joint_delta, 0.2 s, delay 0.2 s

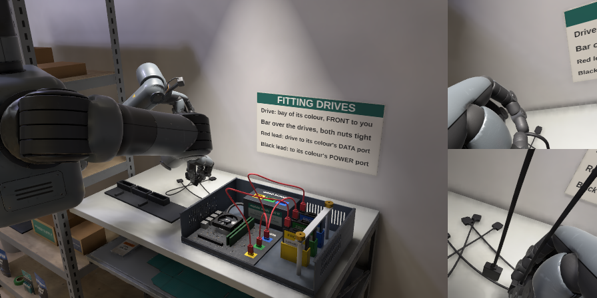R joints 78 0 -99 61 43 -41 101, 572 267 101, -8 30 -95, 98 20 -2, 6, tips 17 35 124, 24 57 125, 6 58 125, -13 40 67. L joints 17 31 -10 124 5 -100 70, 571 288 302, 27 -17 -95, -71 -70 -7, 0, tips 17 -38 107, 24 -51 108, 6 -45 65, -13 -42 58. Torso joints 713. Base. Camera 10 -790 636, 51 79 -34, 83 -55 -3

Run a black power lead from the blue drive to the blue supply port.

R500500500500500500500494t508546472i498476488m500478487r500500497 Lt501497499i500502499m500500500r500500500 B500500500
